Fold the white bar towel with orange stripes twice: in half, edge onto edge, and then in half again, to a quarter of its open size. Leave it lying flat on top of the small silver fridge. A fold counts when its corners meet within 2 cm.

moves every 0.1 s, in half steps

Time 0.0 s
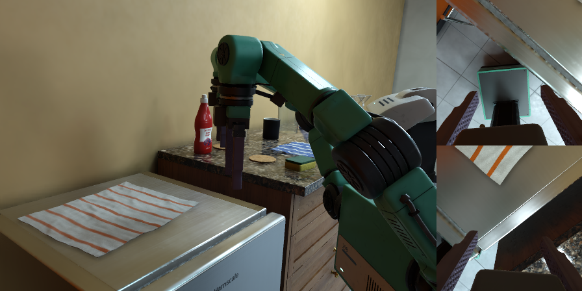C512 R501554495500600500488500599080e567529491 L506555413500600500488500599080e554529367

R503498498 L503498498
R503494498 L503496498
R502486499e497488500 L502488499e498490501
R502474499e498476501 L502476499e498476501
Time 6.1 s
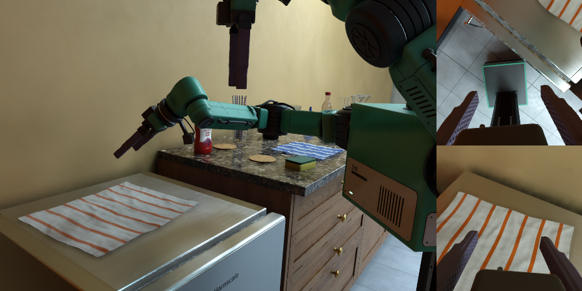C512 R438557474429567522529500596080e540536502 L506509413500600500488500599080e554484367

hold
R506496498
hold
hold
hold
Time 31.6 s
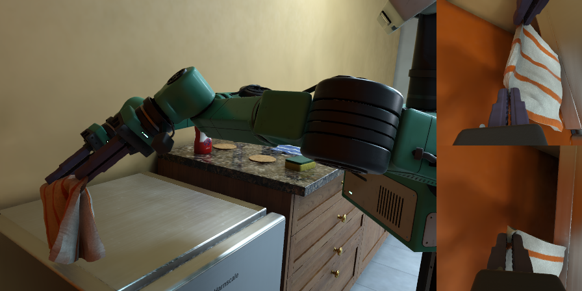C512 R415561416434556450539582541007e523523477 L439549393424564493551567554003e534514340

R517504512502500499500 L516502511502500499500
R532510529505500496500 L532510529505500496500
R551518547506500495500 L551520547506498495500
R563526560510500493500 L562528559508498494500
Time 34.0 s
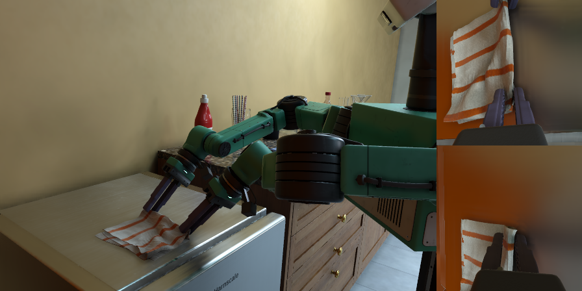C512 R455593460445574461551567554018e556531512 L481594436435576505560547565018e529532360

hold
hold
R507492502 L507492502
R518474517 L520474517e501486514
R525454523502500499540e518500507 L528456524500502497540e502476516
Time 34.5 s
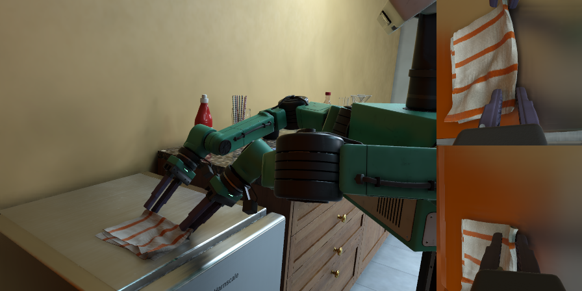C512 R457591462445574461551567554018e558531513 L482592437435576505560547565018e529531362

R523438510508502491540 L519446508503500488540
R516436491516502481540 L502450486506498478540
R505444476521502474538 L487464467508498471520
R501456472523504470500 L481480459509498468500
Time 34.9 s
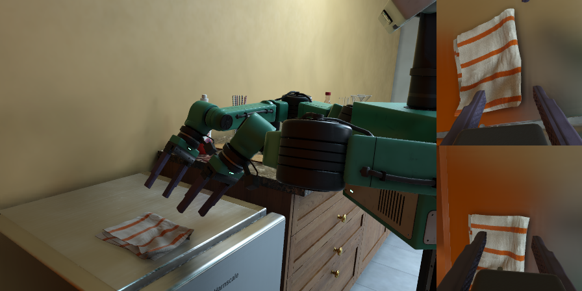C512 R460579462453583469559555559063e556528512 L484582436446584508565536566075e529527358

R501464472524504469500e432450456 L481490459510496467500
R505464474523504470500 L483494460510494467500
R505460476521502472500 L480498457513494468500
R505460476519502476500 L477512457514494469500
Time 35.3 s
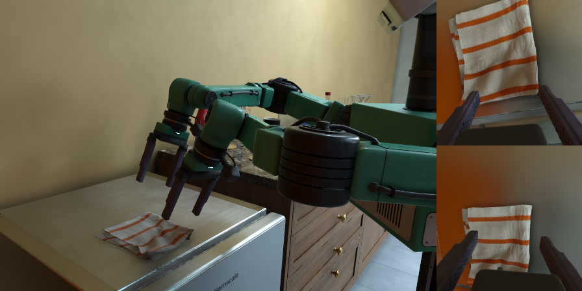C512 R460572457473595484570531565080e542518502 L479581428467594514569514571077e529528351

R504460482512502486500 L474542459512496476500
R503464490505500494500 L475562467506496485500e501528492
R502474499 L487560482502498493500
R503482500 L498546494
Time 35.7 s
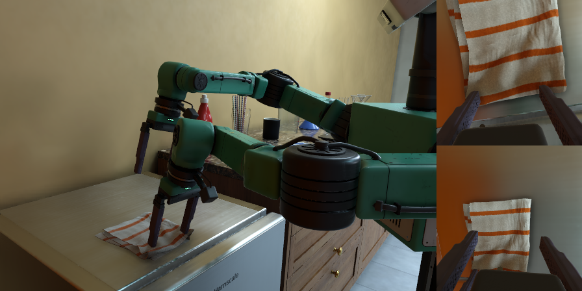C512 R460565454480597490572522566080e538513496 L474592421480596519568500573077e529534349

R503490500 L503524498
hold
hold
hold
